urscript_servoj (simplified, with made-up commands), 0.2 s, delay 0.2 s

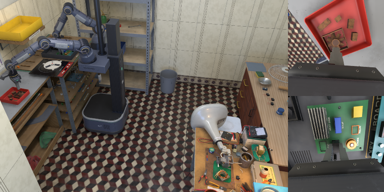R joints -36 60 -32 97 6 35 101, 472 -102 46, 0 -9 -100, -100 -1 0, 17. L joints 34 58 -21 41 4 69 12, 505 618 86, 0 0 -100, 83 -55 0, 0. Torso joints 558. Base. Camera -838 2051 1316, 14 -77 -62, -98 -19 1
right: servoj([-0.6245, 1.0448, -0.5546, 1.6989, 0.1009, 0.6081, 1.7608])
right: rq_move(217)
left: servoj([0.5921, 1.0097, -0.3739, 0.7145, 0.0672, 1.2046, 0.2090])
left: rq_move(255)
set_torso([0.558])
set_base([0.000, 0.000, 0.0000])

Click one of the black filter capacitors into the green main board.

right: servoj([-0.6350, 1.0302, -0.5588, 1.7114, 0.1016, 0.6083, 1.7613])
right: rq_move(255)
left: servoj([0.5919, 1.0035, -0.3737, 0.7205, 0.0673, 1.2038, 0.2070])
set_base([0.000, 0.000, 0.0001])
